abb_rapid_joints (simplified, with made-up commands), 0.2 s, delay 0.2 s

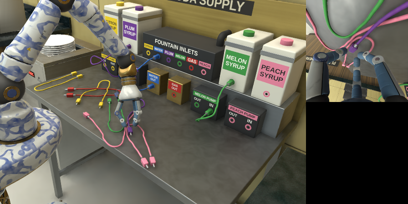R joints 5 33 -13 111 -30 48 41, 415 -223 41, -25 -43 -87, 83 -56 4, 21, tips 0 -36 147, 9 5 147, -8 4 147. Torso joints 475. Base. Camera -226 -868 648, 66 57 -49, 67 -74 4
MoveAbsJ [5.4,33.3,-12.6,111.2,-30.0,47.8,41.0], v10, fine, tool0;
g_MoveTo 20.9;
Set_thumb [0.0,-35.7,146.5];
Set_index [8.5,5.3,146.9];
Set_middle [-8.5,4.5,146.5];
Set_torso [474.9];
Set_base [0.0,0.0,0.0];

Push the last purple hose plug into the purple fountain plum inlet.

MoveAbsJ [6.1,36.2,-12.6,110.8,-29.2,45.4,42.1], v60, fine, tool0;
g_MoveTo 21.0;
Set_thumb [0.0,-35.2,146.7];
Set_index [8.6,5.4,146.8];
Set_middle [-8.6,4.5,146.5];
Set_base [0.1,0.0,0.0];
